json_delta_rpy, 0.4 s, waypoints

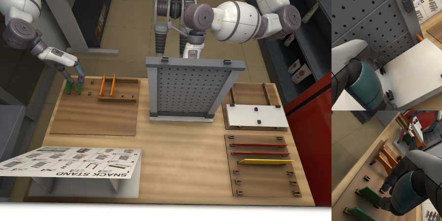R 571 -483 946, 26 4 -96, -2 100 3, 15, tips 21 40 153, 30 75 155, 6 76 154. L 605 23 1014, -6 2 -100, -100 1 6, 106, tips 22 4 153, 30 -122 155, 6 -123 154. Base. Camera 1081 -80 1639, -46 3 -89, -1 100 4

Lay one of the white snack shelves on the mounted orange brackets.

{"right": {"position": {"x": 0.0, "y": 0.0, "z": 0.1}, "thumb": {"thumb_x": 0.1, "thumb_y": -0.2, "thumb_z": 0.1}, "index": {"index_x": -0.1, "index_y": 0.8, "index_z": -0.3}, "middle": {"middle_x": 0.0, "middle_y": -0.2, "middle_z": 0.3}}, "left": {"position": {"x": -0.2, "y": 0.1, "z": 0.7}, "rotation": {"roll": -0.7, "pitch": 0.1, "yaw": 0.0}, "grip": 0.92, "thumb": {"thumb_x": -0.2, "thumb_y": 2.0, "thumb_z": 0.8}, "index": {"index_x": 0.0, "index_y": -2.0, "index_z": 0.0}, "middle": {"middle_x": 0.0, "middle_y": -1.0, "middle_z": 0.0}}, "base": {"forward": 0.0, "left": 0.1, "turn_left": 0.0}}
